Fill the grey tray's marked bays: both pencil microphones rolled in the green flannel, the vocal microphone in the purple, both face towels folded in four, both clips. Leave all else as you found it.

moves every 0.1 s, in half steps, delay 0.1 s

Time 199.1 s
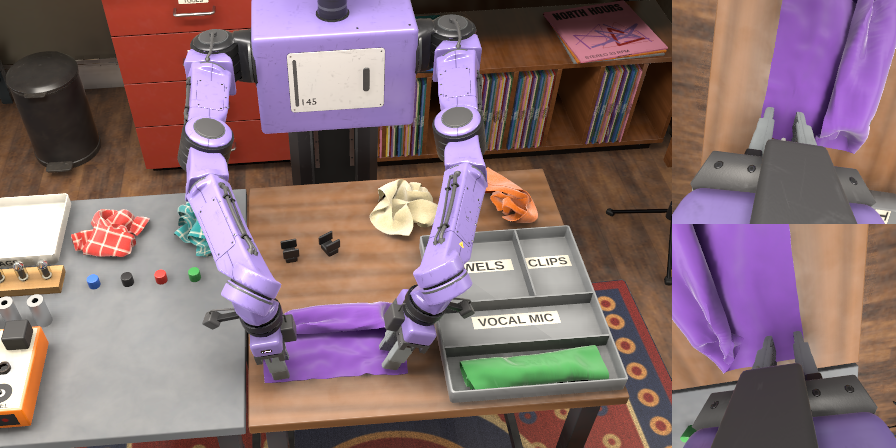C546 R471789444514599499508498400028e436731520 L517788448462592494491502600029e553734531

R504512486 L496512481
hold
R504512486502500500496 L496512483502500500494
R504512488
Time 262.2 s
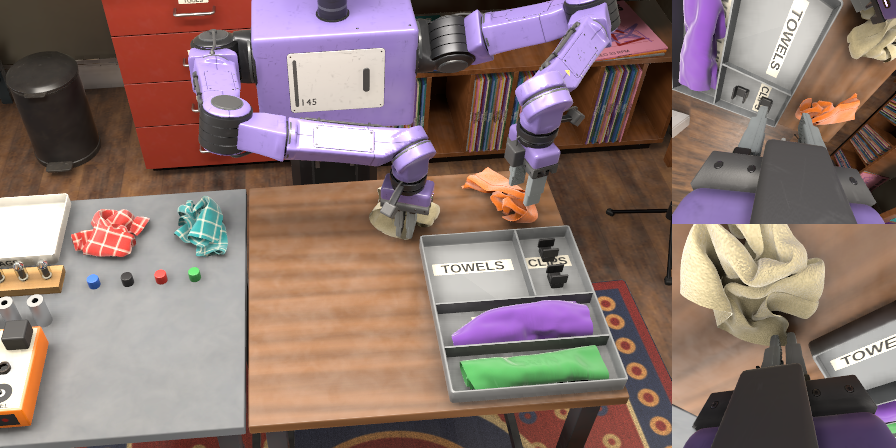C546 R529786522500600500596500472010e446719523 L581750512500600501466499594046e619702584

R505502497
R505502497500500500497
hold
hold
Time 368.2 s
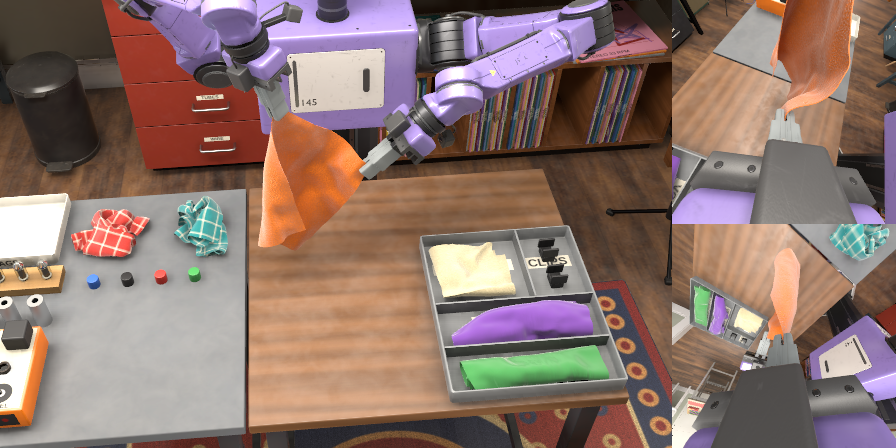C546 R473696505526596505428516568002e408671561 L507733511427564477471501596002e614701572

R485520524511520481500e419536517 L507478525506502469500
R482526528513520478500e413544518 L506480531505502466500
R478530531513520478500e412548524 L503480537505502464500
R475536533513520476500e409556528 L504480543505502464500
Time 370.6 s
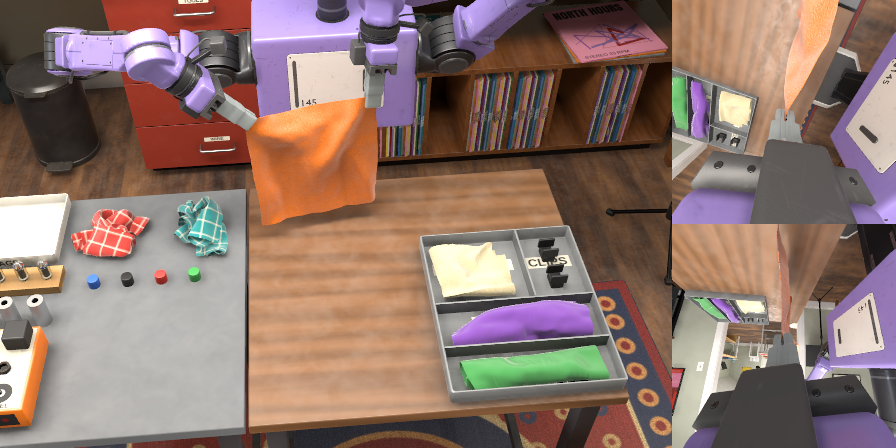C546 R457718527569572508472517595002e365713574 L512719539492599487478511597002e593676576

hold
hold
hold
hold
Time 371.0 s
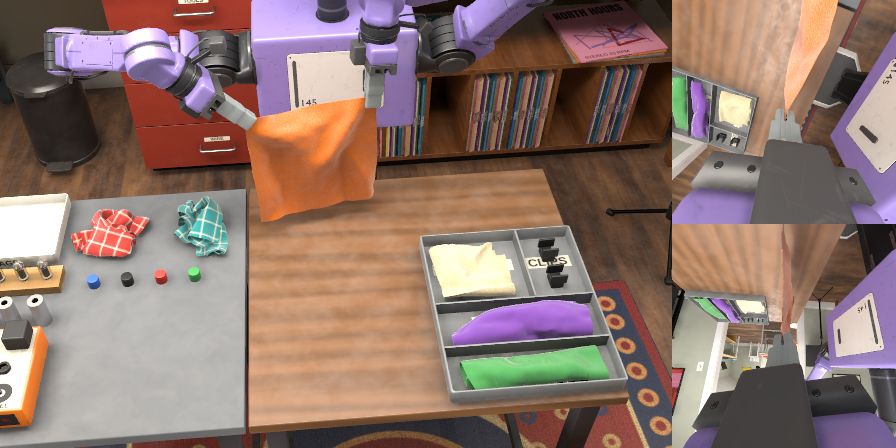C546 R457718527569572508472517595002e365714574 L512719539492599487478511597002e593676576

hold
hold
hold
hold
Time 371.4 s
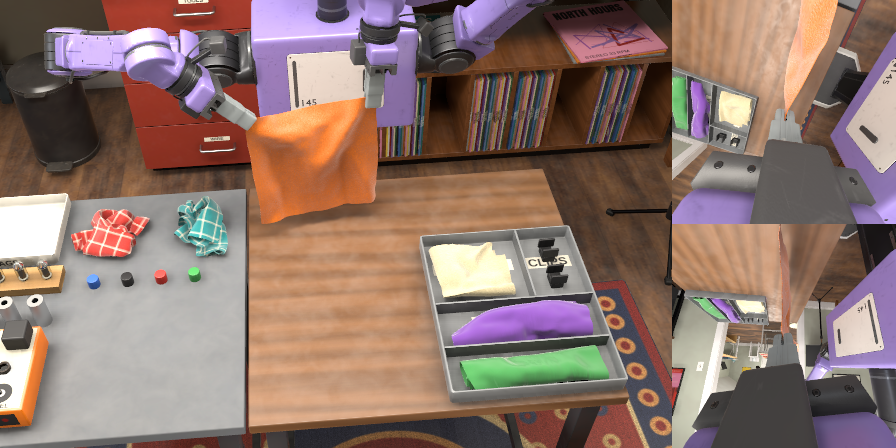C546 R457718527569572508472517595002e365714574 L512719539492599487478511597002e593676576

hold
hold
hold
hold
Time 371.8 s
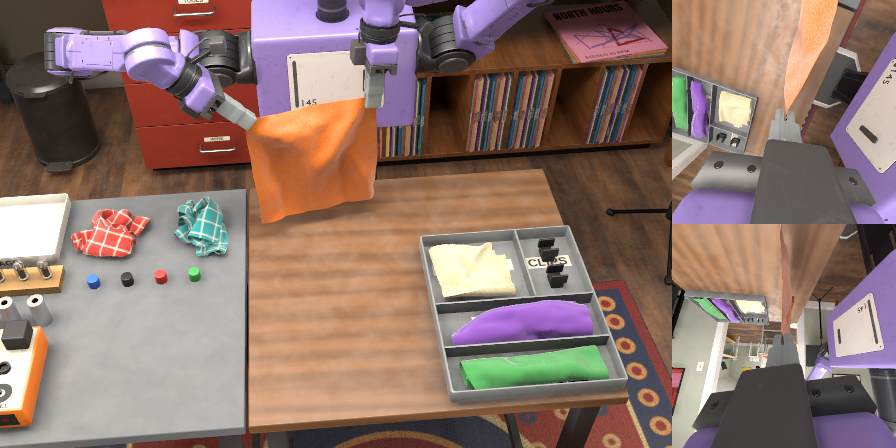C546 R457718527569572508472517595002e365714574 L512719539492599487478511597002e593676576

hold
hold
hold
hold
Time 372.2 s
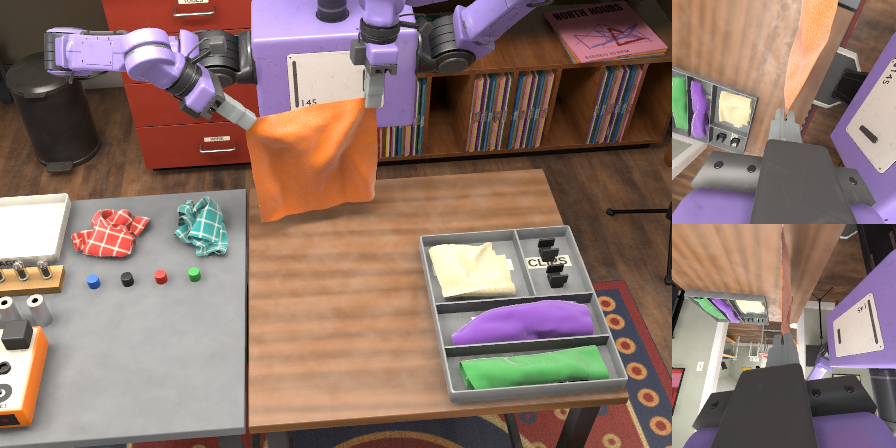C546 R457718527569572508472517595002e365714574 L512719539492599487478511597002e593676576

hold
hold
hold
hold
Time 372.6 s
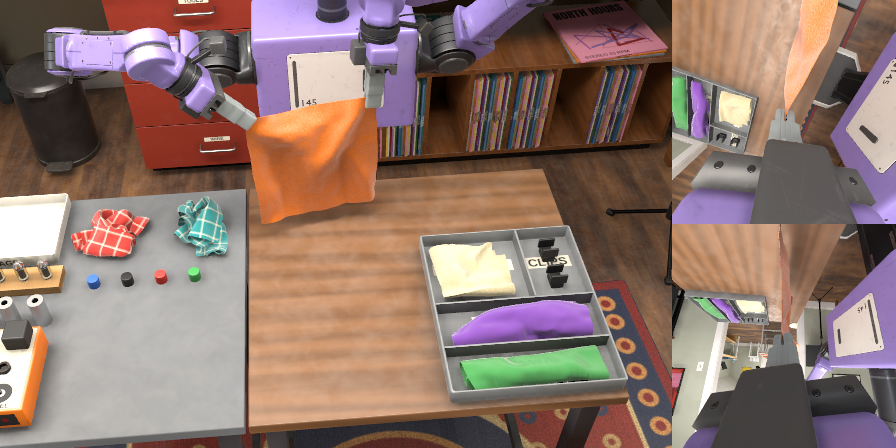C546 R457718527569572508472517595002e365714574 L512719539492599487478511597002e593676576

hold
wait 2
R501510494 L501510496
R499520490 L501520492
R500536486 L504536486
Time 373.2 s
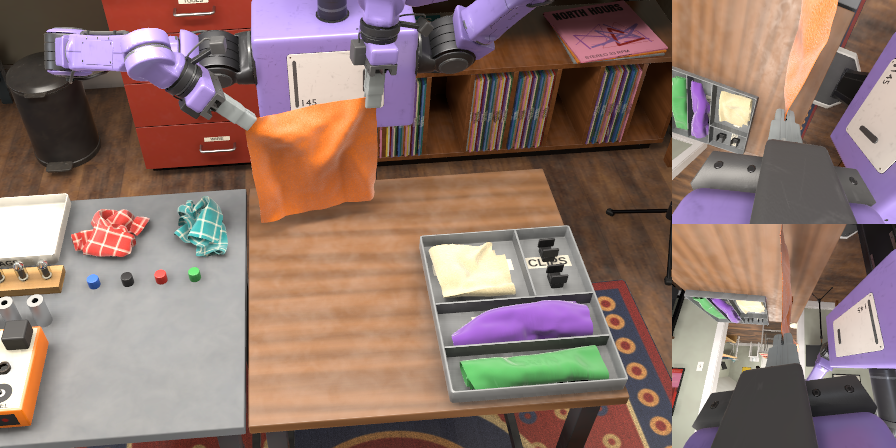C546 R457718527569572508472517595002e365714574 L512719539492599487478511597002e593676576

R500548482 L506546483
R501554478502500498500 L507552479502502498500
R500554474 L509552479
R502550470500500500500 L508550473500500500500
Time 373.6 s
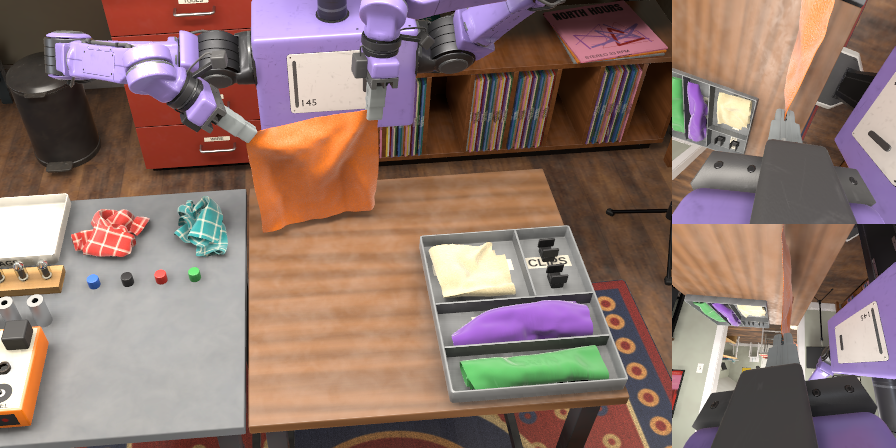C546 R457725525569572508472517595002e364716574 L512725537492599488478511597002e594677574

R505544466498500500500 L508544469498500500500
R507540461 L509540463496500499500e510514489
R510536457496500499500 L512536457496500499500
R511536451 L511536451496500499500
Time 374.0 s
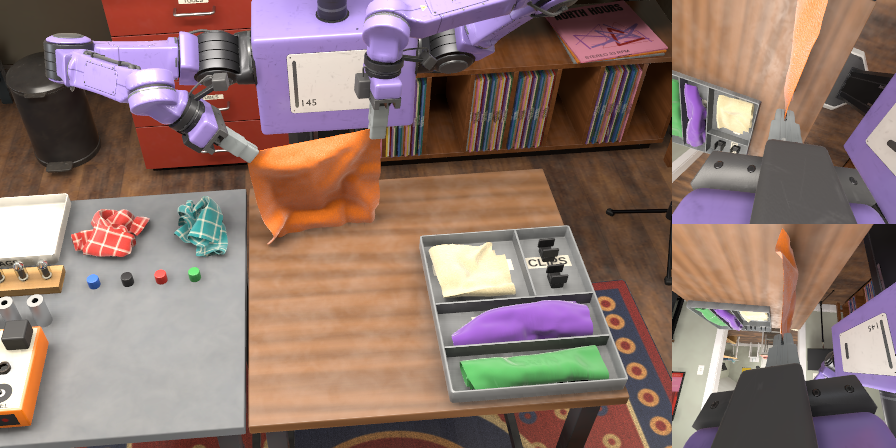C546 R458733520570571508472517594002e364716572 L514733533493599487478511597002e595680571

R513536447494502499500 L511536447494500499500
R514534443494502497500 L511534445494500499500
R514534443492502497500 L511534445492500499500
R511534445 L511534445
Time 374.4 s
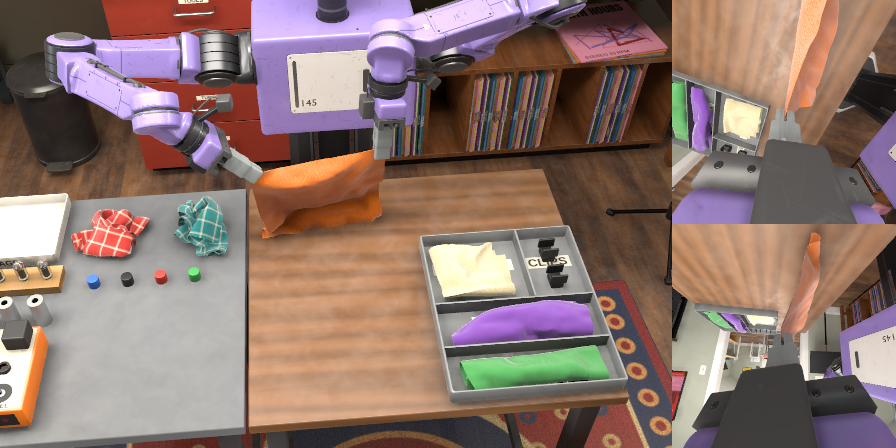C546 R460739512570571506472520594002e366714568 L516739524493599485478513597002e595683567

R511534445494500499500 L511536445494500497500
R511534447494500499500 L511534447494500499500e504514486
R511536447494500499500 L513536447492500499500e506514489
R511536449494502499500 L511534449492500499500e508514489
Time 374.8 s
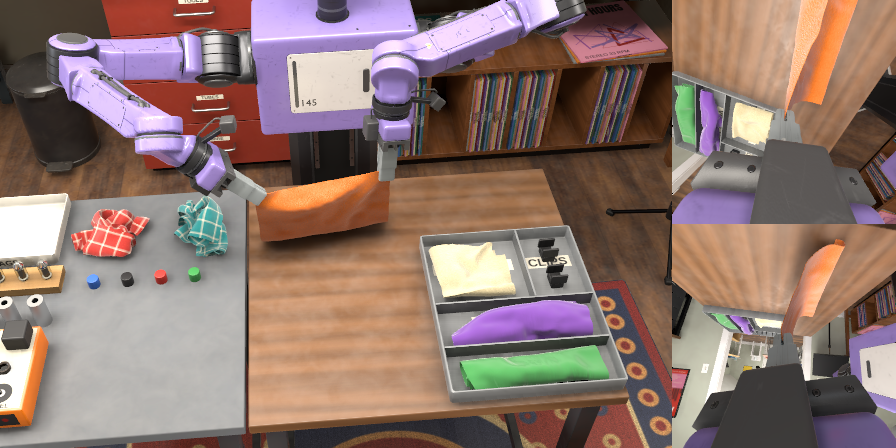C546 R461743504571571504472523593002e369711563 L518743517494598482479516596002e594686563

R511536447494502499500e506508483 L513536449492500499500
R511536447494502499500 L511536449494500499500
R511536447494500497500 L511536449494500499500
R511534449492500497500 L511534449494500497500
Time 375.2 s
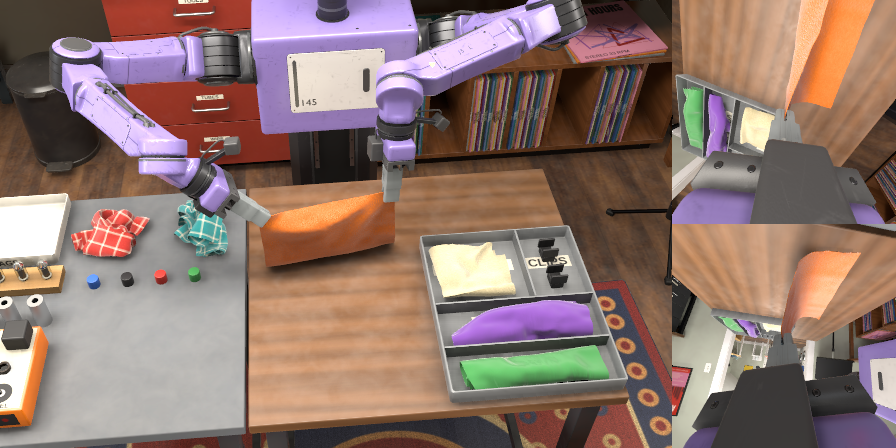C546 R463750495571570501472526592002e372711557 L520750507495597478479521595002e595689559

R511534451 L511534451494500499500
R511532451492502499500 L510532453492500499500
R510532453494502499500 L510532453492500499500
R511532451492500499500 L511532451492500497500
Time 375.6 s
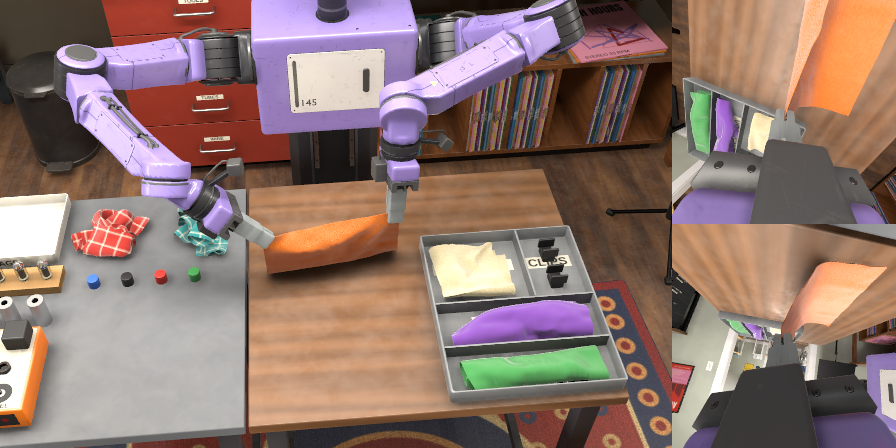C546 R465755487572569499473530591002e376712552 L522755499495597475479524595002e594692556

R511532449492500499500 L511532451494500499500e501514490
R509534447492500499500 L511532449492500499500e501516490
R511534447494502499500 L511532449492500499500e503516490
R511532449494502499500 L511530449492500499500
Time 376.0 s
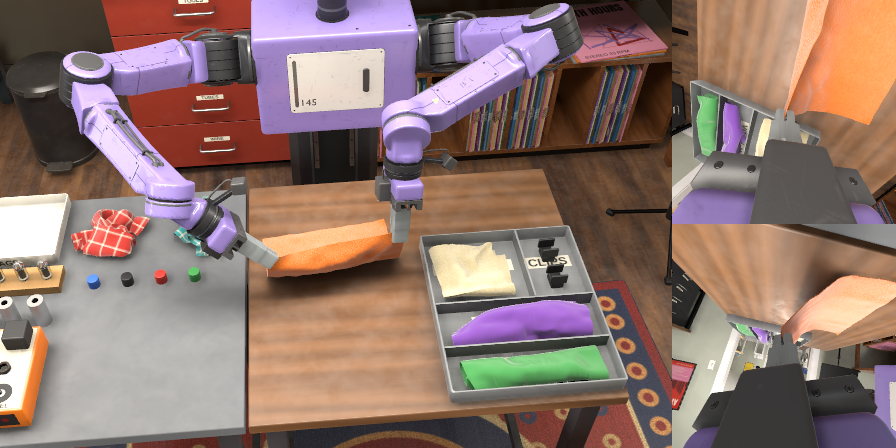C546 R467760479572569496473534590002e380713547 L523760492496596471479528594002e593695553

R511530451494502497500 L511530451494500499500
R508526457494500497500 L508528457494500499500
R507524461494500499500 L509524463494500497500
R506518471494500499500 L506518471
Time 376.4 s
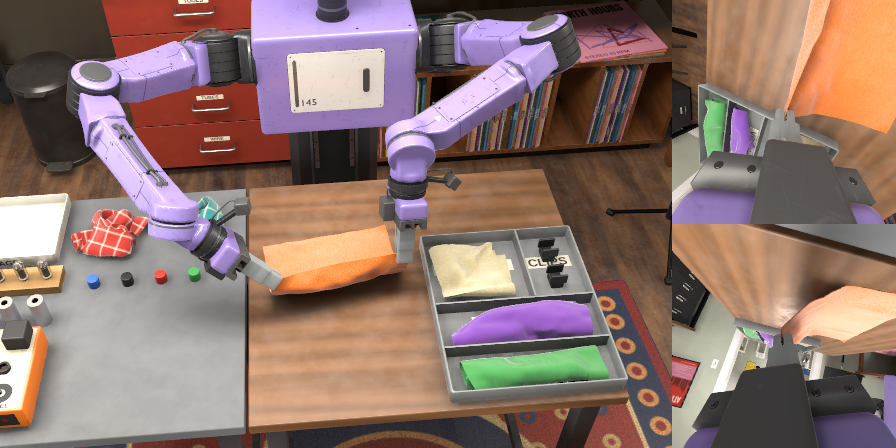C546 R469765471573568493474537589002e384715541 L525765484497594467479532593002e592699550

R505514478 L505512478496500499500
R502508486 L502508488
hold
L501504496
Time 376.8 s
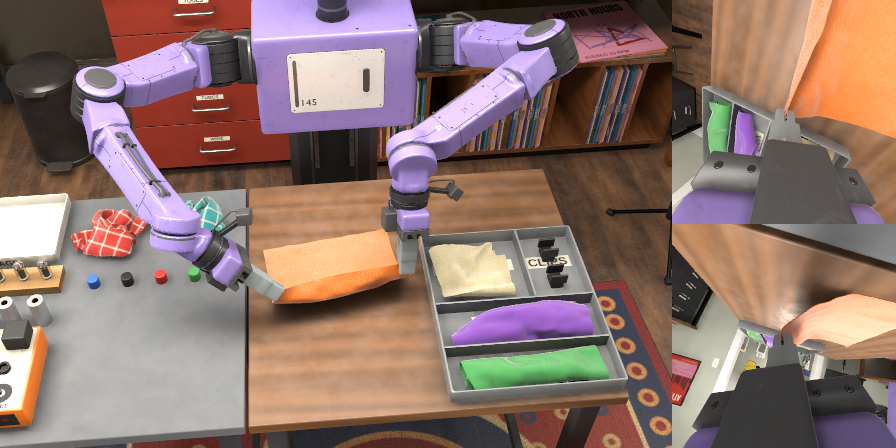C546 R470767468573567492473539588002e386716539 L526767480498594465479534592002e591700548

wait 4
R499506496
hold
hold
hold
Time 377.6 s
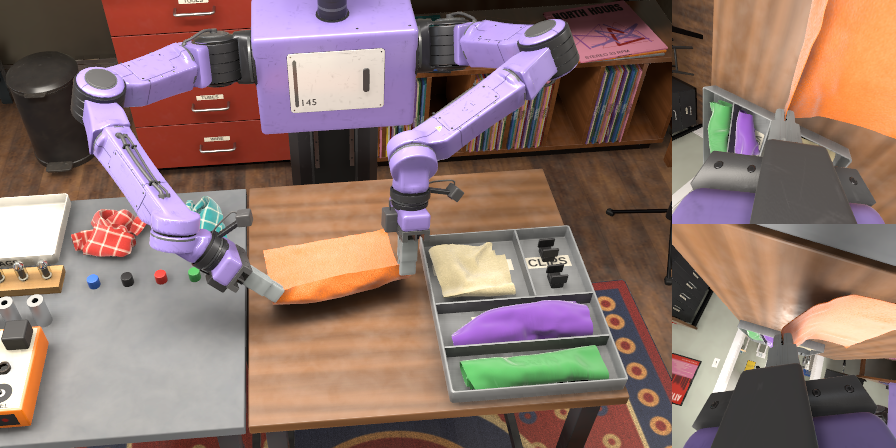C546 R470767467573567492474540588002e386716539 L526767480498594465479534592002e591700548

hold
R501502490 L501502490
R505502480 L504502482
R508504469 L506504471
R512504459 L509504461
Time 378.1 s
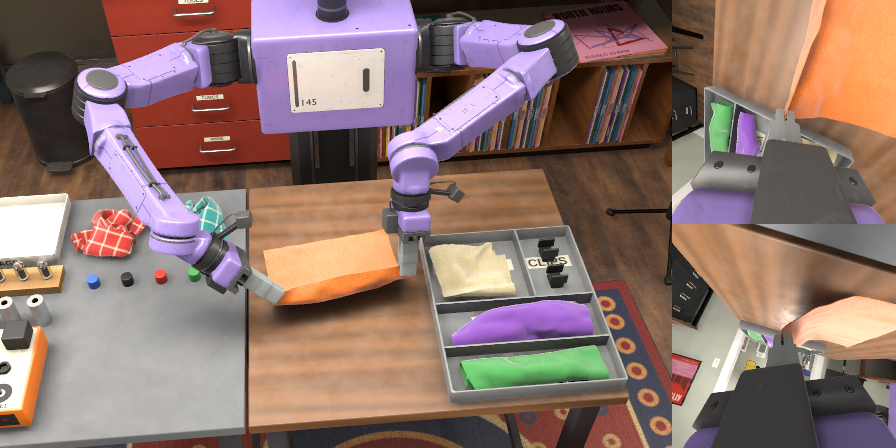C546 R470767466573567492474540588002e387716539 L526767479498594465479534592002e591700548

R514504455e518504486 L510504455e499506496
R514504455 L512504457e501508496
R509504465 L509504467
R505502476
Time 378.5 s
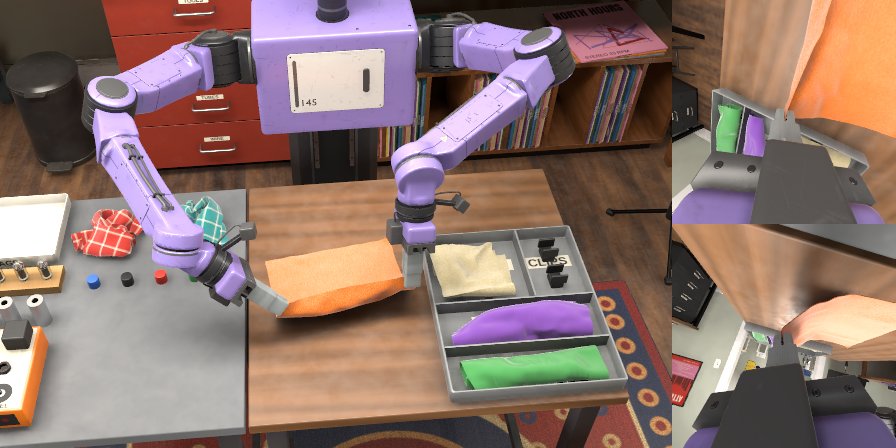C546 R472767459573567492473539588002e392717534 L528767472497594465479534592002e589703546

R501502494498502502500 L501504496498500500500
R497502508495502503500 L499502510496500499500
R495502522495502503500 L497504522
R494500529495502505500 L496504532496500499500
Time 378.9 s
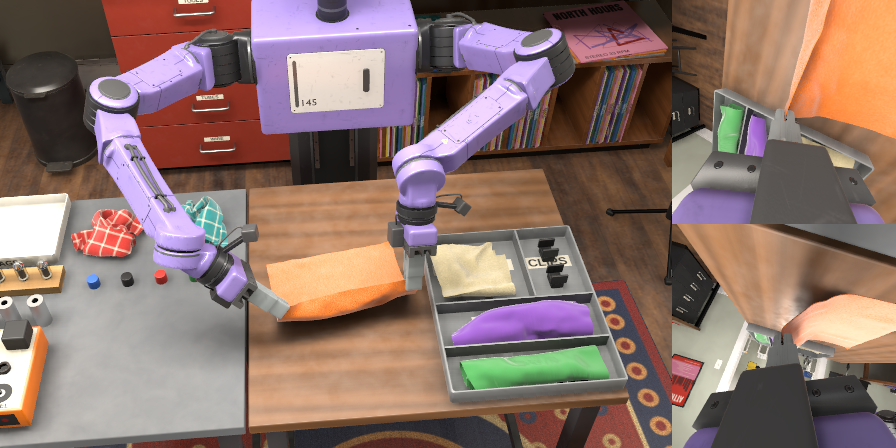C546 R472767459573568490474541588002e393717534 L528767472498593464479535591002e589703546

R495500538495502505500 L493504537496500499500
R494500542493502505500 L492504541
R494500546493502505500 L492504545496500497500
R492502545493502505500 L492506545496500497500e521480527
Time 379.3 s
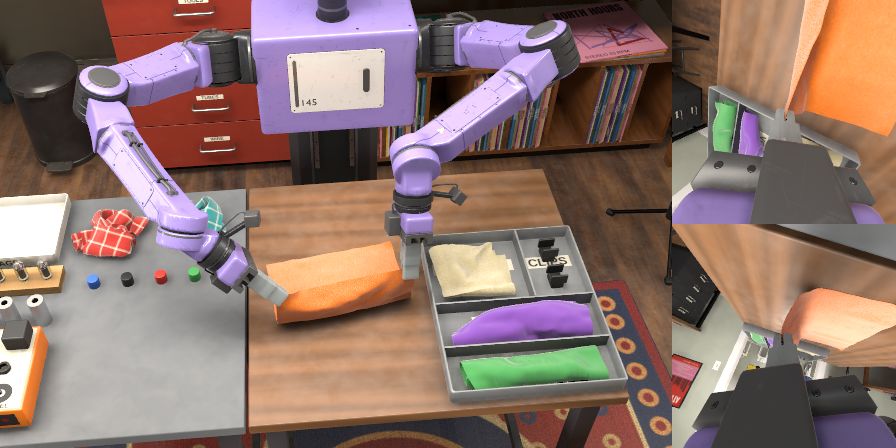C546 R471767465571570487474542587002e388714538 L527768478498592462480537591002e592701549

R492502543495502505500 L492506543494500499500e521482527
R493504539495502507500 L493506539496500499500e519484525
R493504535495502507500 L493506535496500499500e513482522
R494506531495504507500 L494508531496500499500e513482522
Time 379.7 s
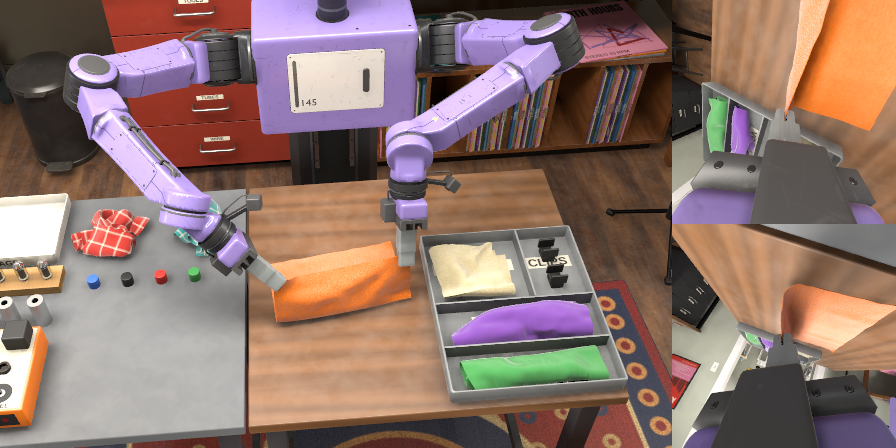C546 R470767474568572483473545585002e382712544 L526768486499591459480540589002e594699551

R494510531497504508500 L492512531494500499500e509484519
R494512531497504508500 L492514531494500497500e508484517
R492516531497504508500 L492516531494500497500
R492518531497504508500e473494537 L494516529494500497500
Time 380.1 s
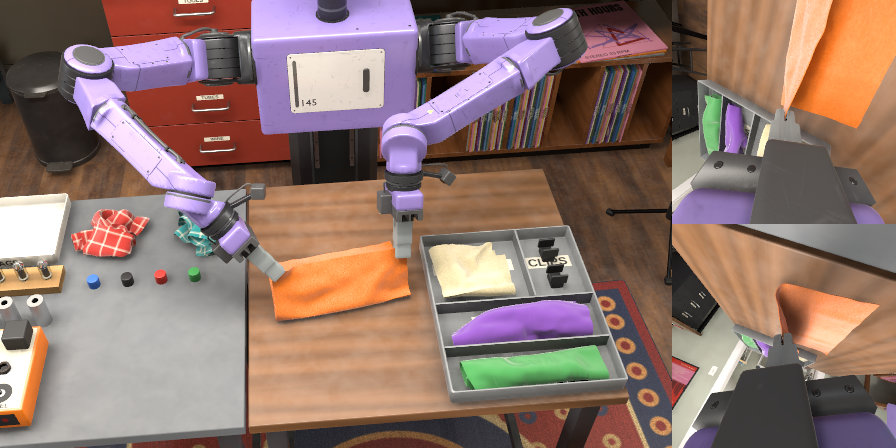C546 R469768480564574480473546585002e379709548 L525769492499590456480543588002e595697553

R492520531497504508500 L492518529494500499500
R492520529497504508500 L492518527494500499500
R494522527497504508500 L493520525494500499500
R495520524497504508500 L493518523494500499500
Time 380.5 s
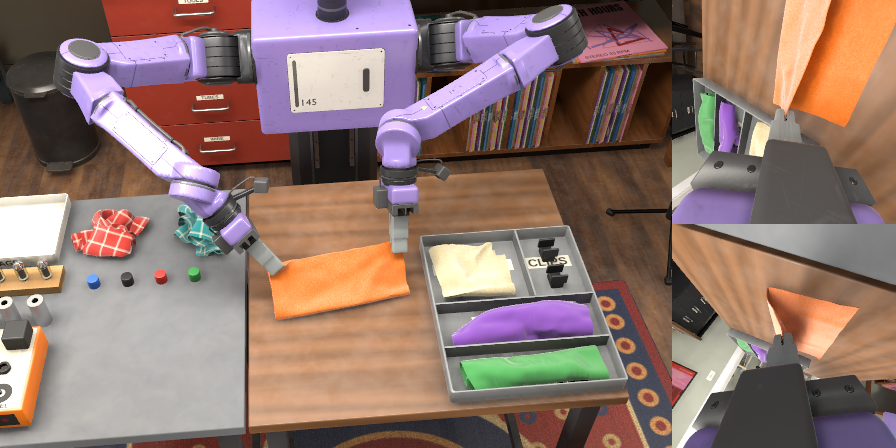C546 R467771485560576477473547584002e377709552 L523772497500588452480547586002e595696554

R495518520497502508500 L495518520
R496516516497502506500 L496516516496500499500
R496514512497502504500 L496514512
R497512508 L497510508
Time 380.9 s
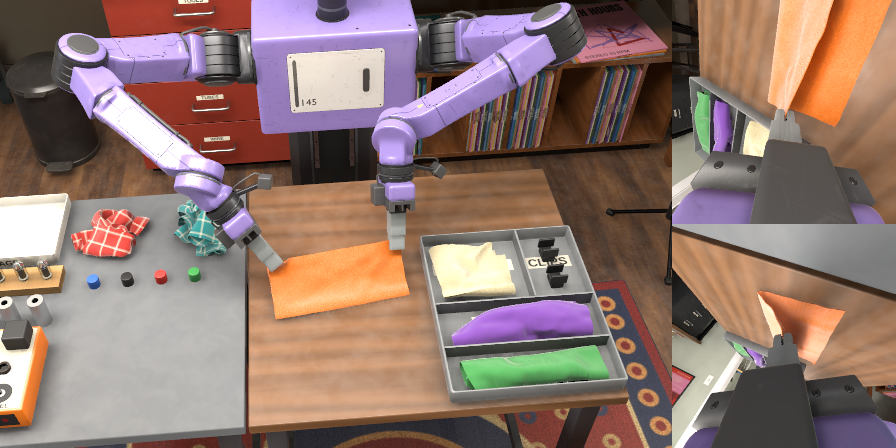C546 R466773489557578474473547584002e376707554 L523774501501587450481549585002e595695554

hold
R498504498500500502500
hold
hold
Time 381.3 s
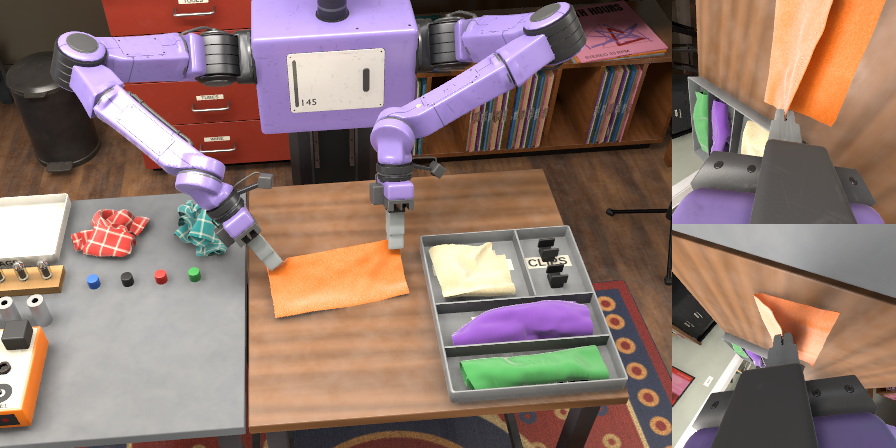C546 R466774490556579474473547584002e375707555 L522775502501586450481550585002e594695554

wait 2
R500504500 L500504500498500500500
R500506502500502502500 L499506504
R499510508 L499508510496500497500
R498512514497504504500 L498510514494500497500
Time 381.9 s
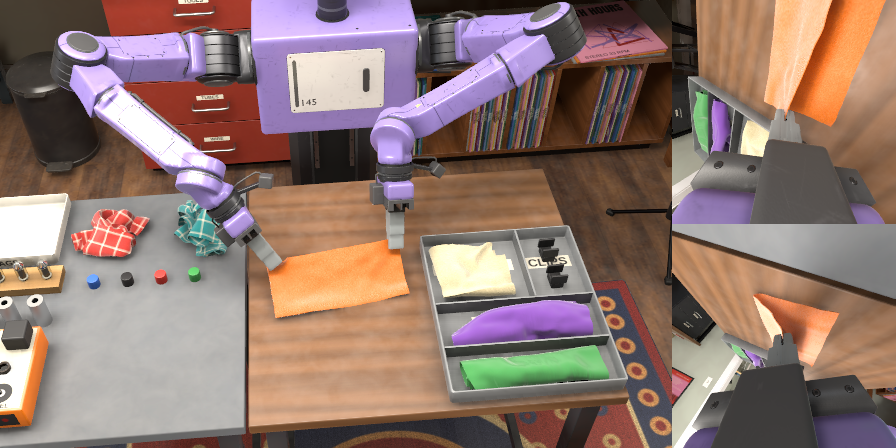C546 R466774491555579473473547584002e375706555 L522775503501586449481550584002e594695554

R495514520497504506500 L498512518494500497500e497492506
R495516522497504508500 L495514520494500499500
R495518522497504508500 L495516522494500499500
R497520520497502508500e487496522 L495516520492500499500
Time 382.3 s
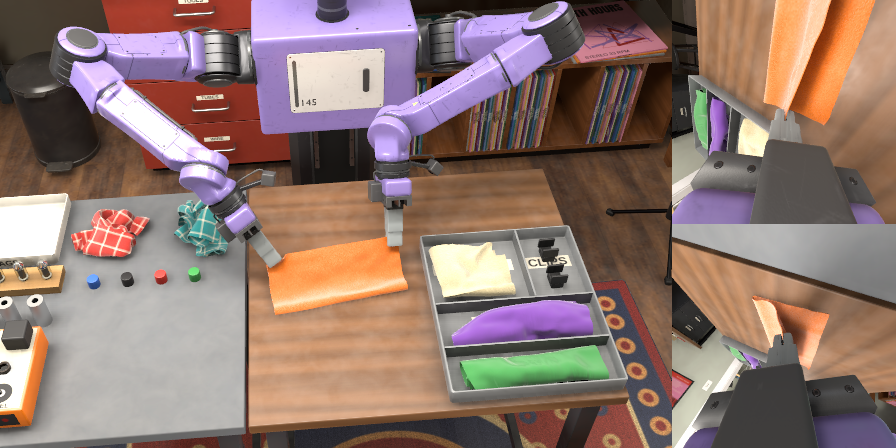C546 R465776494553580471473548584002e375705557 L522777506502584446481553583002e594695554

R496520518497502506500e489498521 L498518518492500499500
R496520514497502506500e489498519 L496518514494500499500
R496522514495504505500 L496520514494500499500
R498524512 L496522512494500499500
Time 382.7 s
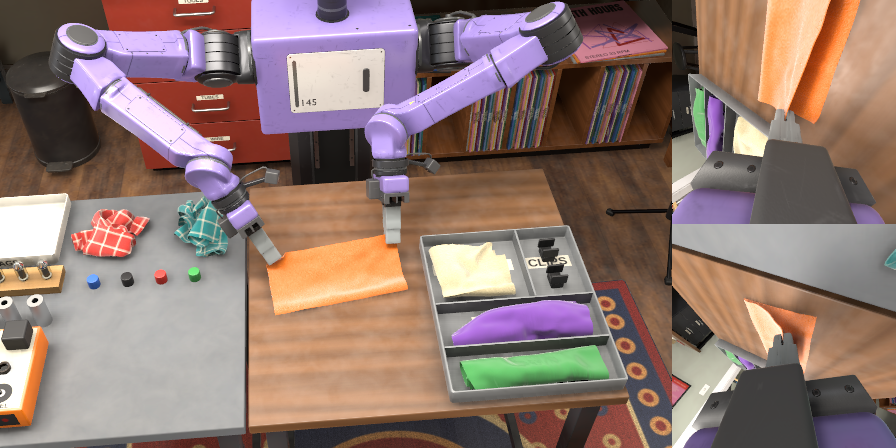C546 R465778497549581469473548583002e375704558 L521779509502582443482556581002e592694553

R498526512495502503500 L498526512494500499500
R497528510495502503500 L496526512494500497500
R497526510 L497526510494500497500
R497522508498502502500 L497522508
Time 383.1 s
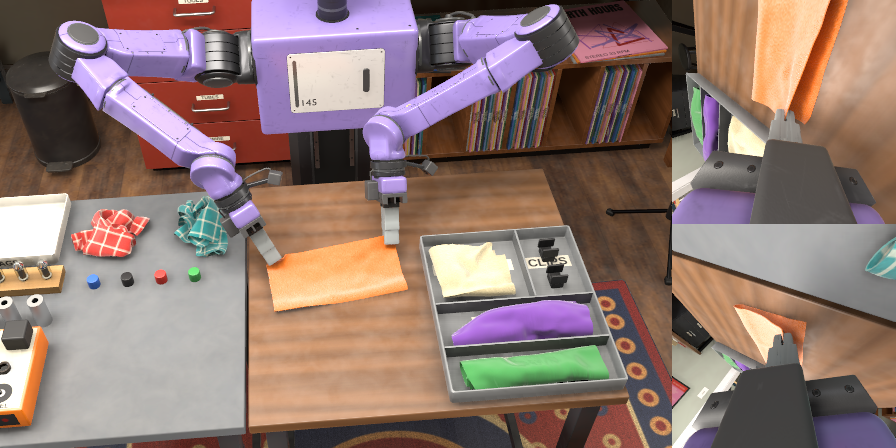C546 R464782500547582466473550582002e375703558 L521783512503580440482560578002e590695551

R497518506498502502500 L499518504496500499500
R500514502 L500514502
R500510498
hold
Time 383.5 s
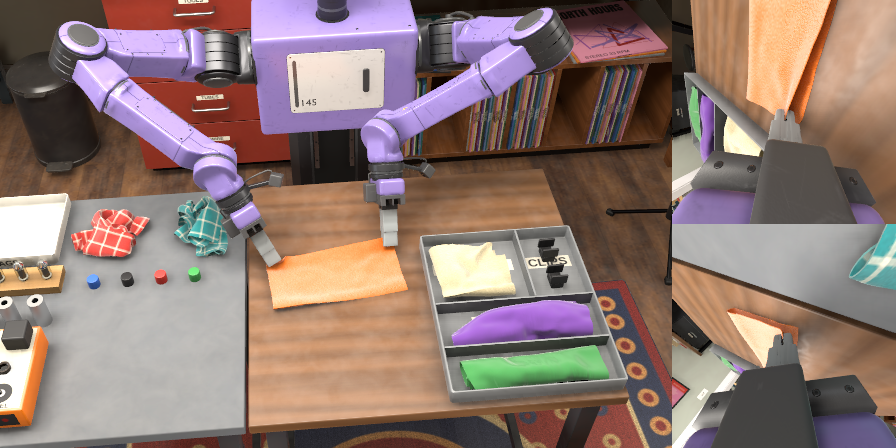C546 R464785502545581464473551582002e375703558 L520786513504578438483562577002e587695549

hold
hold
R498498498500500500512 L500498500500500500512
R496494499500500500514 L500492502500500500514
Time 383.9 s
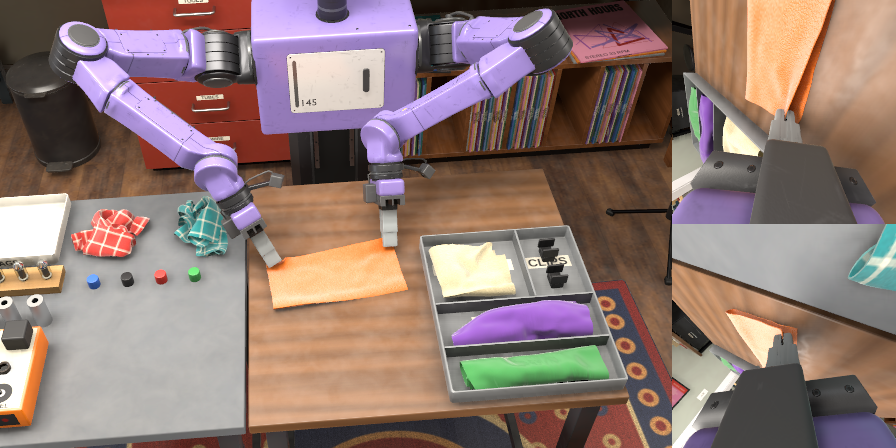C546 R464786502545581464473551582002e375703558 L520786513504578438483562577002e587696549

R496488501 L499486504
R496486501 L499484506
R496486501 L499484508
R494486501 L501484508
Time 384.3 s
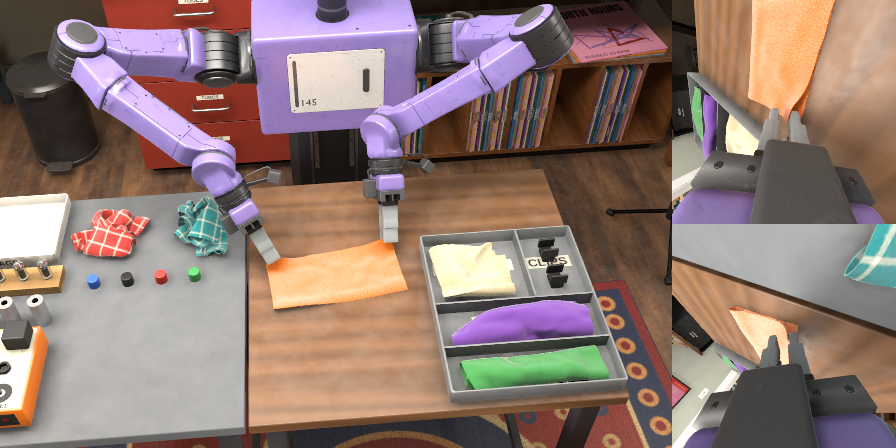C546 R463783503545581463474551582016e374703560 L520783514504578438483562577016e587694550

R494486503 L501484508
R494486503 L499482506e504482517
R494486501 L499484508e504484515
R496488499 L499488506
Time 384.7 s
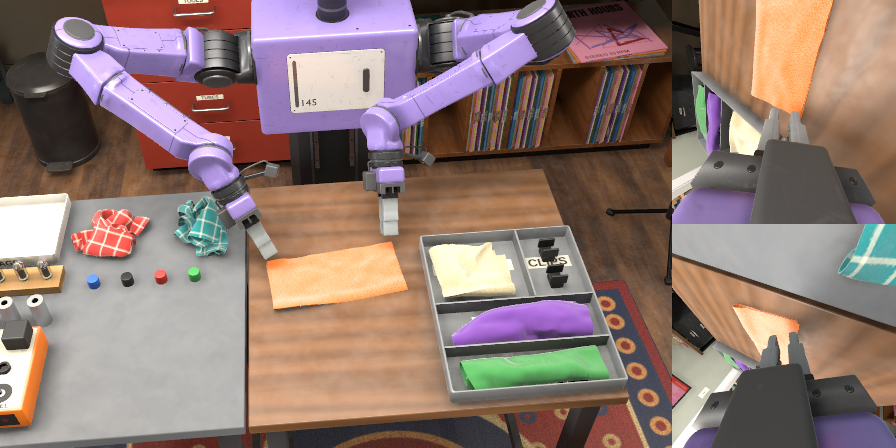C546 R462781504545581464473551582016e372704563 L520780516504578438483562577016e588692552

R496492499 L501492504
R498496500 L500494502
hold
hold
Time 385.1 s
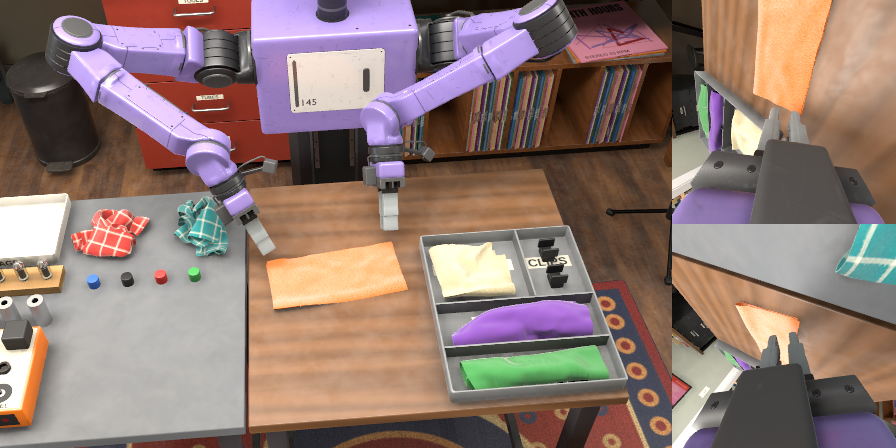C546 R461779504545581464473551582016e371704565 L520778517504578438483562577016e589691553

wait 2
R503502496500498502503 L501502496502502500503
R502498498499496504504 L499498494504504501504
R506494501499492508500 L498494488506508499500
R510490503498488512503 L498490484510514497503
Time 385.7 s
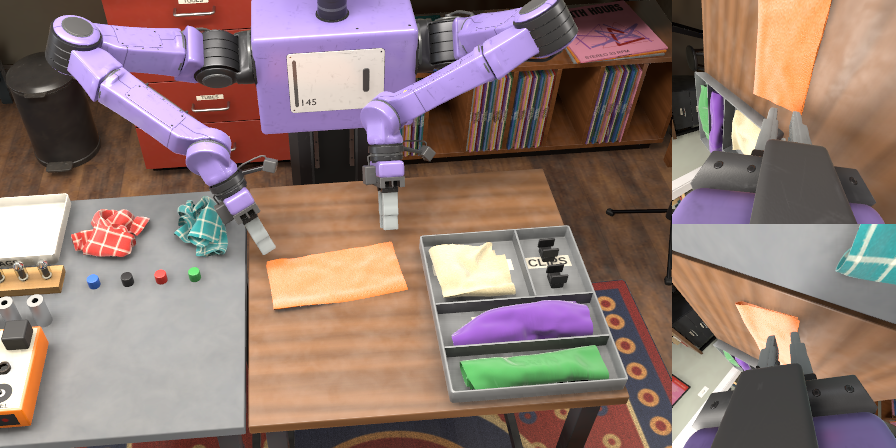C546 R461778504545582464472551581020e371704565 L520778517503579438483561577020e590691554

R513488506498484516500 L497486479512520498500
R517484508495480520500 L497482477516524498500
R519482509495476522500 L496478473518526498500
R521480511495474524505e522466499 L496476471521530497505
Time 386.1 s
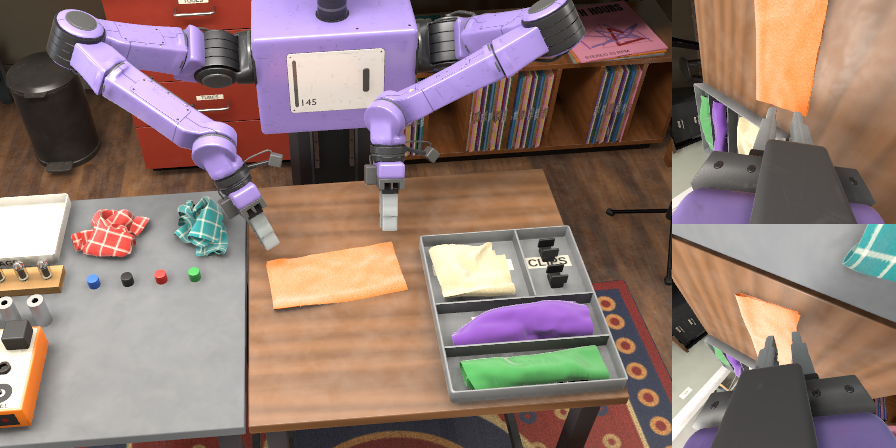C546 R463776506541585466461550578023e374699563 L520775514499583444492556582023e594693556

R521478511495474525500e527464498 L494476469523532497500
R521478511494472527503 L494478467525534495503
R521480509494472527500 L494478467525534495500
R523482509494472527503 L494480467525536497503
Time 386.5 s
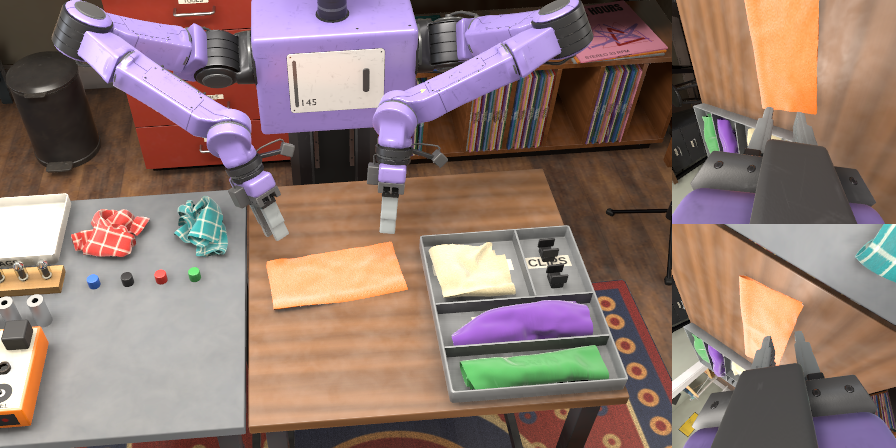C546 R466772508533589469443545569031e380693560 L519771510491589456509545589031e599695557

R523484507495472525500 L492482469525536497500e505516493
R523486507495472525500 L492486471523534497500e500518488
R522492505495474524500 L494490473521532497500
R520496503495476522503 L494496473519530496503
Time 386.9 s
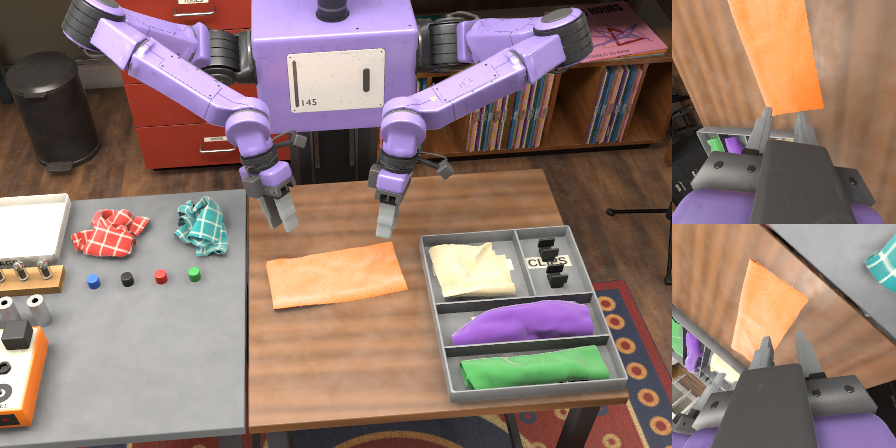C546 R470768510524592470426537556034e387687558 L518767505486595472528531591034e599699555

R520500501498476518500 L492500473517530496500
R520502501498474514500 L490504472512532498500
R522504499500472512500 L486504472510534497500
R522506499500472512500e516496488 L482508471510534497500
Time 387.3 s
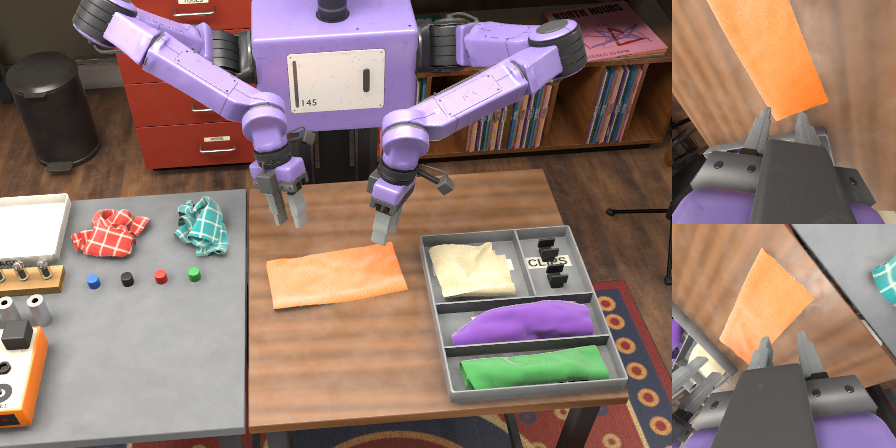C546 R473767511518594471415529544037e394683555 L516766501484597484545522587037e596702551

R524508499500472512500e518496486 L478508471510536497500
R524508499498472514504e520496487 L478510469510536497504
R526510500498470514500e524494489 L476512468510538497500
R526510500498470514503 L474510468510538497500
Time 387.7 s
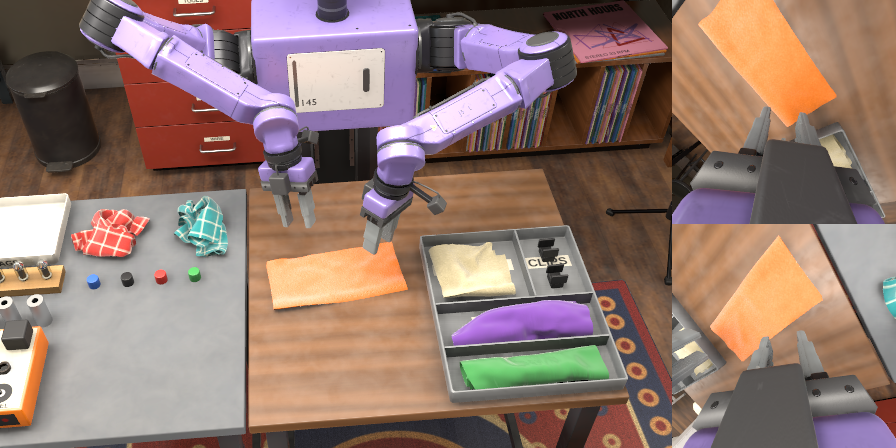C546 R477768511515595474407522529039e398683551 L513767496483598494562515577041e590705545

R526510500500470512500 L472512468510538497500
R524510499500472512500 L470512468510536497500
R525510497500472512500 L470512470511536495500
R525510497500472512500 L470512470511534495503
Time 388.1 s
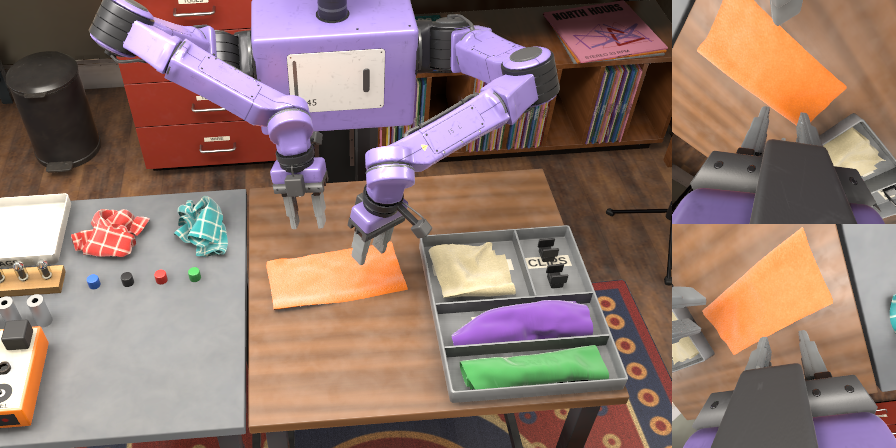C546 R481769511512596475402516514042e403684547 L509768492484599502576510564041e582709540

R525510497498474512503 L470512472510534497500
R522510499498476512500 L472512472510532497500
R520510499499476510500 L473512472508530497500
R520508499501478508500e515498492 L475512474508528497500
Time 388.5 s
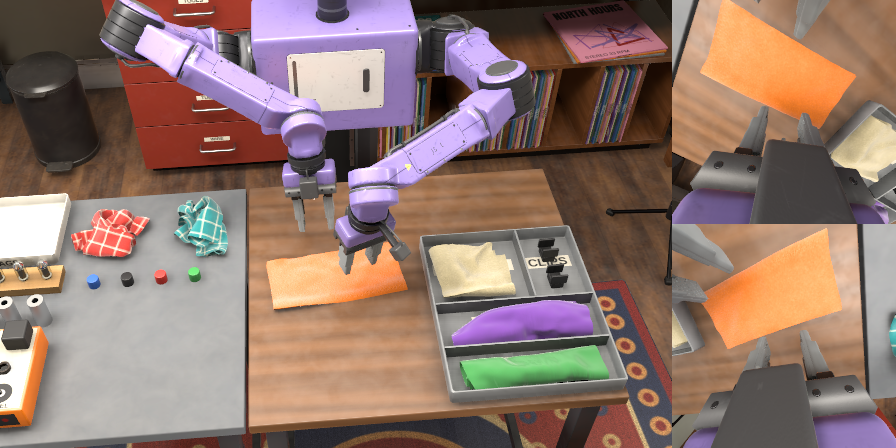C546 R485771511508597477400507496045e408684544 L504770487489598513589504545044e571713535

R516508498501480508500e513500494 L475512474506526499500e457516490
R514508498499484508500e513498496 L477510477506522499500
R514508498499486506500e512496500 L481510479504518499500
R512508498499488506500 L484506484504516499503
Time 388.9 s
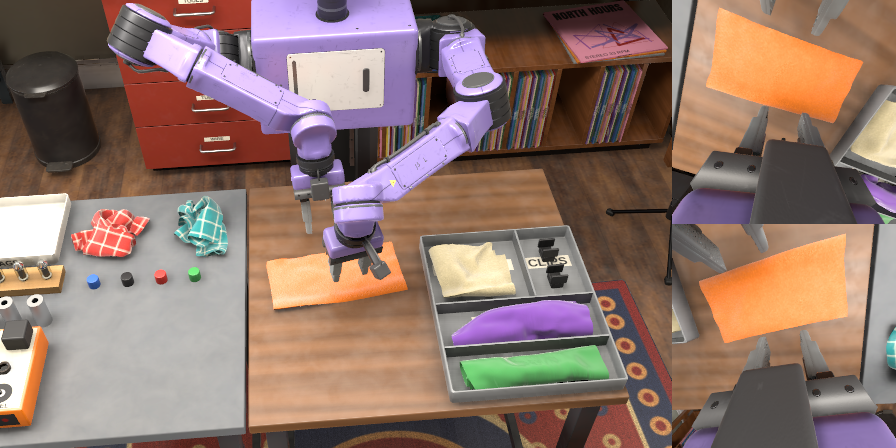C546 R488772512506597478401502484045e412685541 L500772483492598519595501531044e560717532

R508506497499492504500 L490506486502512498500
R506504497500494502500 L491506489502508498500
hold
L497504494
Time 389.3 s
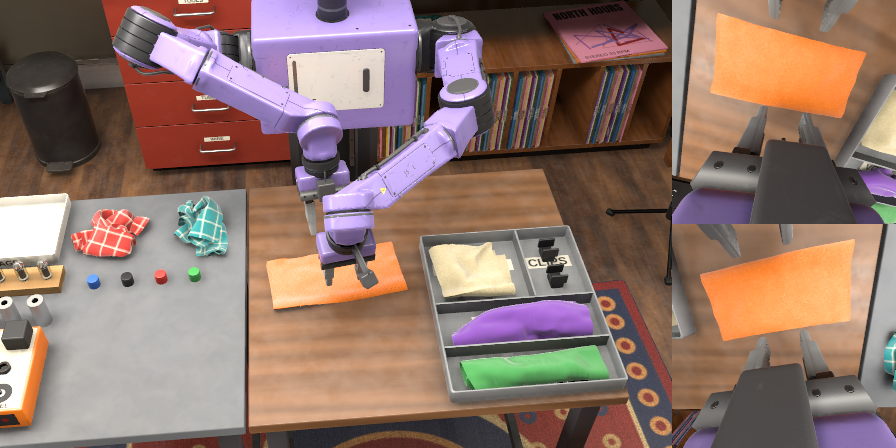C546 R490772512504597477402500479045e414685540 L498772482495598521597500523047e554719532

hold
R500502498
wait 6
R502502498
hold
hold
R503506494 L498508498
R503512490500502500500 L496512501500502500500
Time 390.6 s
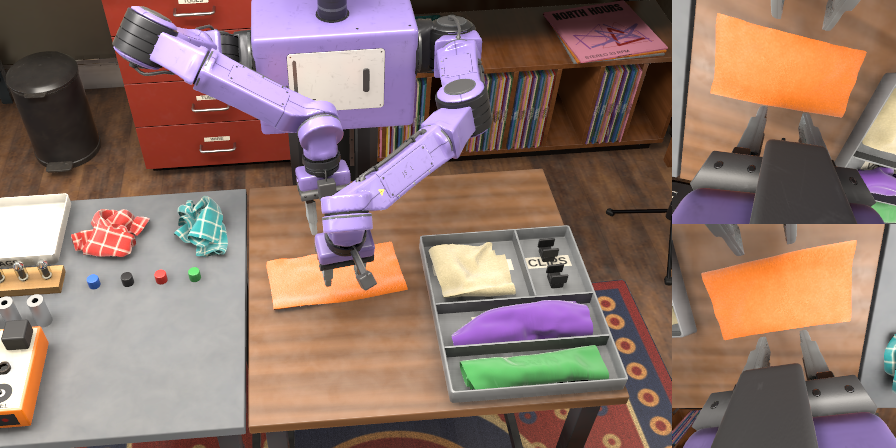C546 R490772512505597477402500478045e414685540 L497772482495597522597500523047e553719532

R504520484502504500500 L493520507500504500500
R505528480502506500500 L490528511500506500500
R505534476502506500500 L488534515502506502500
R505538476500506500500 L490538515502508502500
